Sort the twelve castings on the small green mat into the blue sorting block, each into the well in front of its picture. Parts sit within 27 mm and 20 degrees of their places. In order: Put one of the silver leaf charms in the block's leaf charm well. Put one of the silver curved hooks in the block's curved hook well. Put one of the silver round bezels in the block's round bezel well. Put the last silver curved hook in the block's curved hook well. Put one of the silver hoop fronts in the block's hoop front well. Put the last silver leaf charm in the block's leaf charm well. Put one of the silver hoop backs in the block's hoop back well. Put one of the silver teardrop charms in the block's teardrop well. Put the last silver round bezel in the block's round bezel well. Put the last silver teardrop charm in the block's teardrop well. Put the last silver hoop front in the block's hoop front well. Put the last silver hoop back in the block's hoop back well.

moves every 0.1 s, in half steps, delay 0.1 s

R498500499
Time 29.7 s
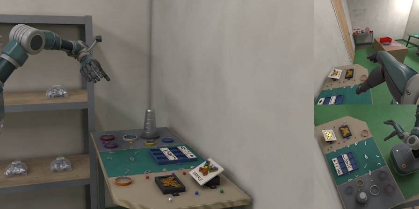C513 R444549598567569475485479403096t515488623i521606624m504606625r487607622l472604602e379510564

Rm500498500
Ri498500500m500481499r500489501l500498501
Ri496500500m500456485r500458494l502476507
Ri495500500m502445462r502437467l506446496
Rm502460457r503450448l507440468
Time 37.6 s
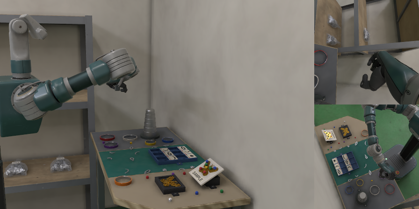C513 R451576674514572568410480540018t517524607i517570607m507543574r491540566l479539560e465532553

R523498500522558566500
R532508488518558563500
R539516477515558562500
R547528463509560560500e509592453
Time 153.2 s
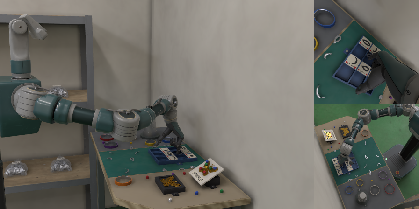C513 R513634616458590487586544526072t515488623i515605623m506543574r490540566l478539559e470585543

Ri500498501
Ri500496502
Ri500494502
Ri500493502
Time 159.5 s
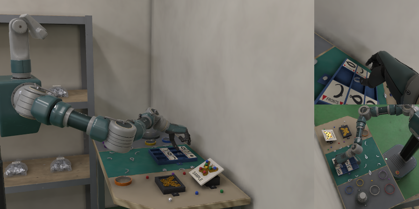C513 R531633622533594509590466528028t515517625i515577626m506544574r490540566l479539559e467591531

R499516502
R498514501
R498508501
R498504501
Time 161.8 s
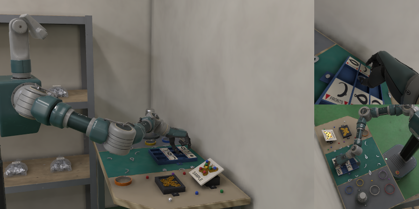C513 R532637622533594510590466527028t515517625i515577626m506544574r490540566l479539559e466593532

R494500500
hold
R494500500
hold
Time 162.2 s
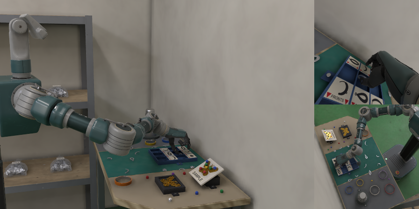C513 R531637622533594510590466527028t515517624i515577626m506544574r490540566l479539559e466593531

hold
Rt500499500
hold
Rt500498500
R498498499
hold
R500496500
R501496502
R503496503
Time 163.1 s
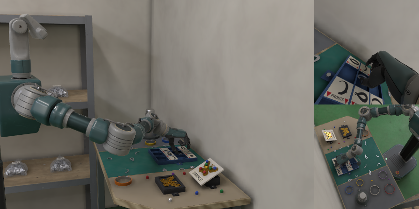C513 R531637622533594510590466527029t515516624i515577626m506544574r490540566l479539559e466593531

Rt500501500
hold
R498500501
hold
hold
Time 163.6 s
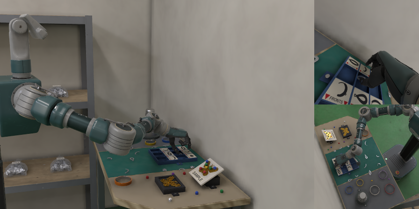C513 R532637622533594510590466527028t515517624i515577626m506544574r490540566l479539559e466593531

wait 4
R498500501
hold
hold
hold
R496502499
Rt501500500
hold
Rt500498500
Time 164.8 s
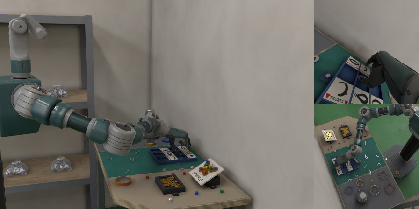C513 R531637622532594510590466527027t515518624i515577626m506544574r490540566l479539559e466594531

Rt500498500
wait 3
R496500501t500498501
Rt500497501
R494502500
hold
R494502500t500496500
hold
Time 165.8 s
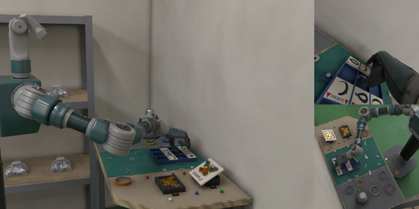C513 R531637622533594510590466527027t515518625i515577626m506544574r490540566l479539559e466594531

Rt500495500
hold
Rt500495500
hold
R496498499499500498500t500495500
R496494499500500494500
R494492498504500485500
R494492498508500477500e495510488
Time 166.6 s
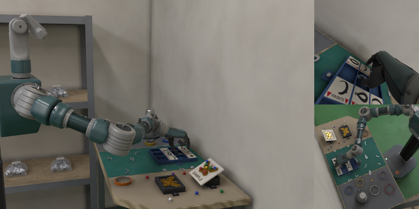C513 R531637622534594510589465527030t515515624i515577626m506544574r490540566l479539559e466594531

R492492500509500473500t500501500
R492494500508500471500t500503500
R490496499507500475500
R492496498506500479500
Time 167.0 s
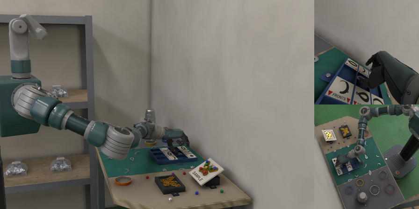C513 R530636622549586515582448525031t515514624i515577626m506544574r490540566l479539559e464597528

hold
R496500501502500494500t500501500
R498500501
hold
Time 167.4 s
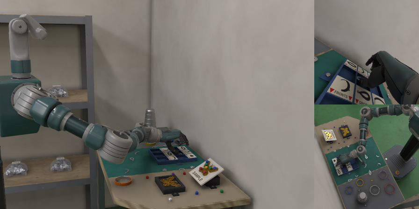C513 R530635622558580517576440524029t515516624i515577626m506544574r490540566l479539559e463599527

hold
hold
R498500501
R498502501
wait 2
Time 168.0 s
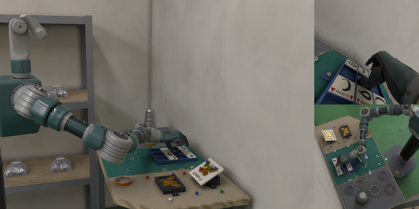C513 R530636622558580517576440524028t515517624i515577626m506544574r490540566l479539559e463600527

hold
hold
R500500500
R502500501
hold
R499500502500500500500
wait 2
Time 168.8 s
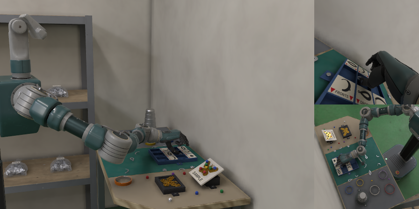C513 R530636622557580517576440524028t515517624i515577626m506544574r490540566l479539559e463600527

R501500502
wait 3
R502502501
R504502501
hold
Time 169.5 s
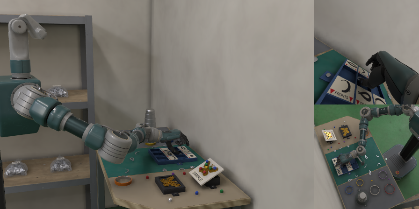C513 R530635622557580517577440524030t515515624i515577626m506544574r490540566l479539559e463600528

Rt500502501
Rt501503501
hold
Rt501504500
hold
R504504501t501505500
Rt501505499
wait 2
R504502501t502506499
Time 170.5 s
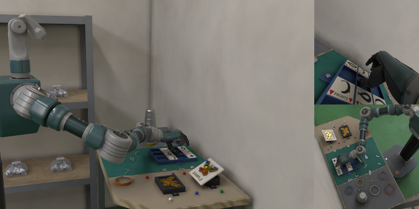C513 R531635622557581517577441524030t514515625i515577626m506544574r490540566l479539559e463599528

R504500501t502507500
R502498501
R502496501t502508500
Rt502509499
R502494501
Rt502510499
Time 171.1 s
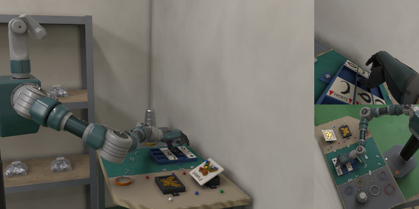C513 R531635622557581517577441524031t514514625i515577626m506544574r490540566l479539559e463599528

R504492501t502510499
Rt502511499
hold
Rt503512499
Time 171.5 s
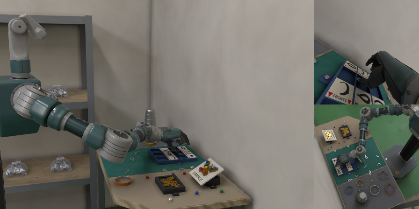C513 R531634622557581517577441524031t515514624i515577626m506544574r490540566l479539559e463599528

hold
Rt503513499
R502498501
R504496501t503513498
